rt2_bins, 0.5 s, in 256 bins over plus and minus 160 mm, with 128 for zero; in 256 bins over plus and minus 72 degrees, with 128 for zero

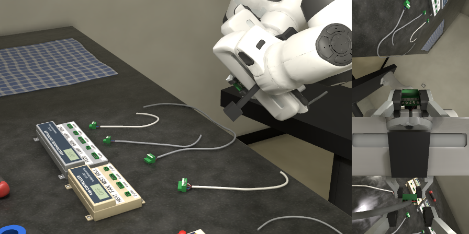R 661 80 227, 89 23 -39, 46 -51 73, 36. L 702 97 212, -13 -85 -52, 46 -51 73, 24. Camera 1434 773 598, -58 -70 -42, -76 65 -2

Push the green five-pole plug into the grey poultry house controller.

0 130 131 128 128 128 128 141 128 128 128 128 128 128 255
